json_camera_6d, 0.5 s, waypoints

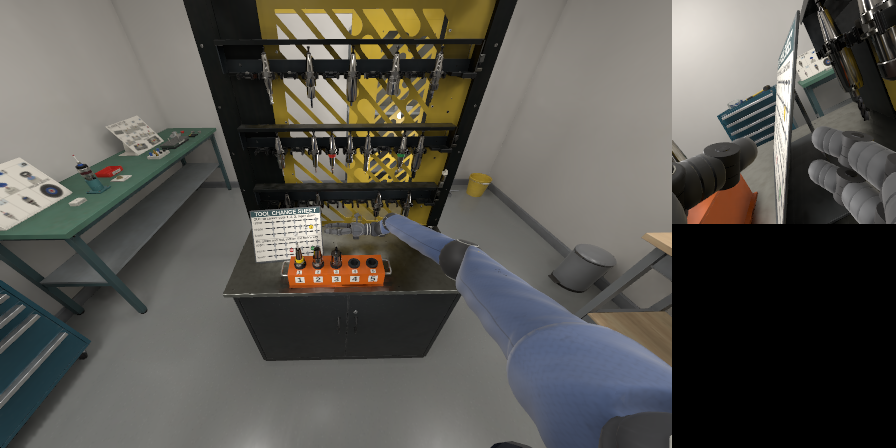R -36 30 1120, -100 2 -2, -2 -14 99, 44, tips 0 -34 177, 15 33 178, -15 33 178. Base. Camera 847, 0 -78 -62
{"arm": {"position": [-0.036, 0.030, 1.120], "rotation": [-0.014, -0.990, -0.143, -0.025, -0.142, 0.990], "gripper": 0.044, "thumb": [0.000, -0.034, 0.177], "index": [0.015, 0.033, 0.178], "middle": [-0.015, 0.033, 0.178]}, "base": [0.000, 0.000, 0.000]}

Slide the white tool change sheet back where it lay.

{"arm": {"position": [-0.109, 0.032, 1.118], "rotation": [-0.015, -0.990, -0.143, -0.026, -0.143, 0.989], "gripper": 0.031, "thumb": [0.000, -0.025, 0.176], "index": [0.015, 0.026, 0.178], "middle": [-0.015, 0.025, 0.178]}, "base": [0.000, 0.000, 0.000]}
